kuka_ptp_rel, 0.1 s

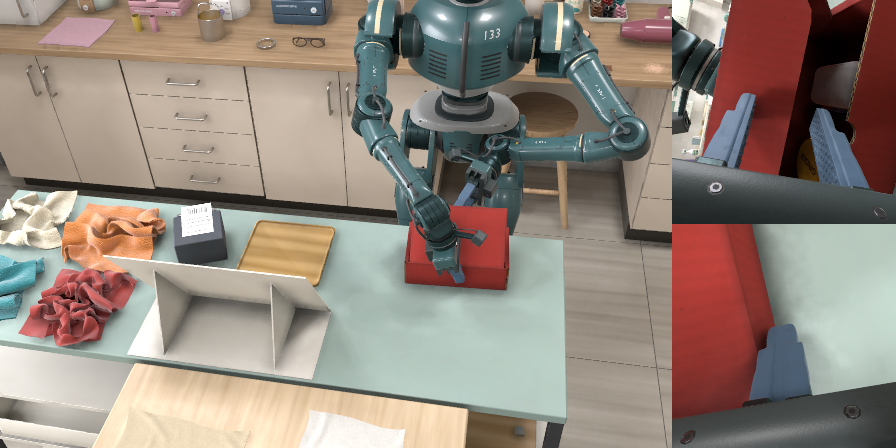R joints 82 -3 -104 35 114 -69 -59, 581 33 49, -7 30 -95, 100 3 -7, 0. L joints 67 34 -111 127 -25 -74 18, 437 19 118, 88 -40 -25, -28 -1 -96, 45. Torso joints 388. Base. Camera 1784 63 1273, -73 -19 -66, -19 98 -6

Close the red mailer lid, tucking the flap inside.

R: PTP_REL {A1 -0.07, A2 -0.14, A3 0.02, A4 -0.29, A5 0.02, A6 -0.07, A7 -0.14}
L: PTP_REL {A1 0.04, A2 0.08, A3 0.03, A4 0.00, A5 0.13, A6 0.14, A7 0.05}
L: GRIP(44.1)
